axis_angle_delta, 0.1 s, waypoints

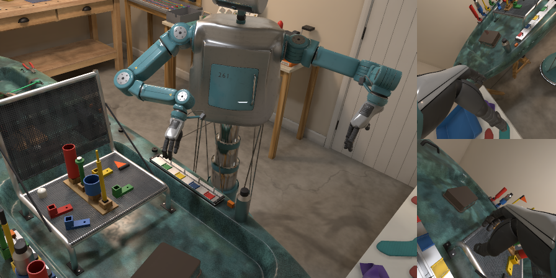R 392 -200 148, 15 -4 -99, 95 -27 16, 44, tips 15 17 125, 24 76 125, 6 76 125. L 431 460 355, -23 20 -95, -73 61 30, 96, tips 15 12 123, 21 -106 124, 4 -106 125. Base. Camera 1626 56 1066, -83 -8 -55, -14 99 6

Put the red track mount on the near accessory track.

right position: 0.0 0.0 0.0; rotation: 0.79 0.60 0.12 0.3; gripper: 4.4; thumb: 0.0 0.0 0.0; index: 0.0 0.1 0.0; middle: 0.0 -0.1 0.0
left position: 0.0 -0.1 -0.1; rotation: 0.27 0.13 0.95 0.5
base: 7.4 -8.5 9.9
